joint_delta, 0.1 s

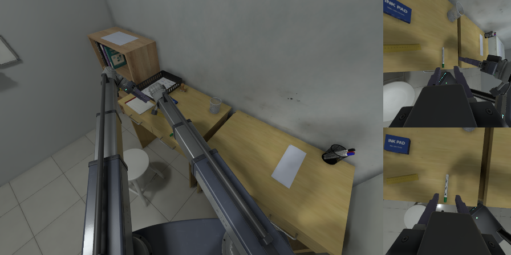R joints -23 138 154 -18 -83 69, 743 46 928, 23 -23 -94, -71 -71 0, 42. L joints 13 202 233 43 -108 -38, 828 196 989, -15 -71 -69, -46 -57 68, 34. Torso joints 665. Camera 39 -6 1612, 65 -6 -76, -9 -100 0

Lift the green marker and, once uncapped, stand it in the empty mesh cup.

R499500500499500501500 L500500500501500500500 T472
